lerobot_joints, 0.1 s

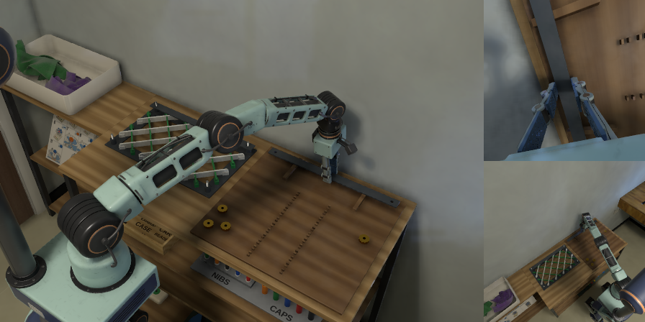R joints 14 74 -21 34 22 65 -116, 731 -255 39, 16 -6 -99, -99 0 -16, 29. Torso joints 332. Base. Camera -387 -668 1147, 61 41 -67, 55 -83 0
{"j1.pos": 14.0, "j2.pos": 73.7, "j3.pos": -21.2, "j4.pos": 33.9, "j5.pos": 22.2, "j6.pos": 65.0, "j7.pos": -116.1, "grip.pos": 21, "t1.pos": 332.1, "forward.pos": 0.0, "left.pos": 0.0, "turn_left.pos": 0.0}

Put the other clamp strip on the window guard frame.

{"j1.pos": 14.0, "j2.pos": 73.5, "j3.pos": -21.2, "j4.pos": 33.9, "j5.pos": 22.1, "j6.pos": 65.3, "j7.pos": -116.1, "grip.pos": 0, "t1.pos": 332.2, "forward.pos": 0.0, "left.pos": 0.1, "turn_left.pos": 0.0}
